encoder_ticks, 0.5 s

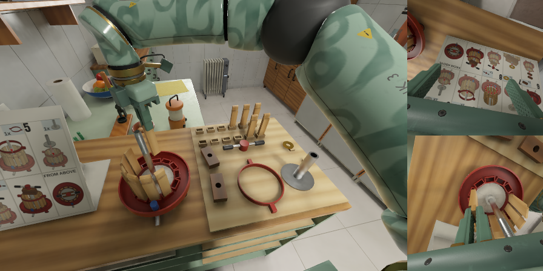R joints 127 -2 -109 68 -88 103 88, 508 41 1066, -3 -2 -100, -84 -55 3, 6. L joints 153 76 -109 121 159 -131 94, 382 357 1142, 17 0 -99, 0 100 0, 110. Torso joints 277. Base. Head -16 43. Camera 171 -22 1317, 70 -20 -69, -27 -96 0
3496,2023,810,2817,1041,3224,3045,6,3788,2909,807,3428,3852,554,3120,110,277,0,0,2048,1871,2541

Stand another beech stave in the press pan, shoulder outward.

3455,1950,812,2768,1034,3191,3168,0,3788,2909,808,3428,3852,554,3120,110,277,0,0,2048,1871,2541
